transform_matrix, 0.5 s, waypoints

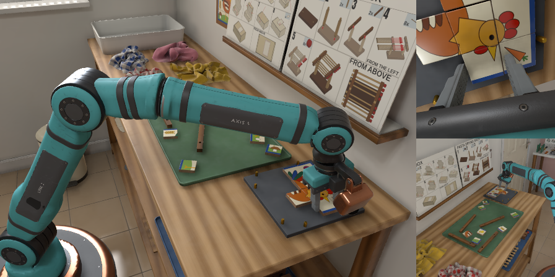R 699 -613 34, 17 -5 -98, 94 -28 17, 52. Camera 69 -945 646, 51 67 -55, 80 -61 0
matrix: 0.282 0.945 0.166 0.699 0.959 -0.279 -0.046 -0.613 0.003 0.173 -0.985 0.034; gripper: 0.052

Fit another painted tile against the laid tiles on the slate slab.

matrix: 0.282 0.951 0.127 0.697 0.959 -0.280 -0.038 -0.598 -0.001 0.133 -0.991 0.067
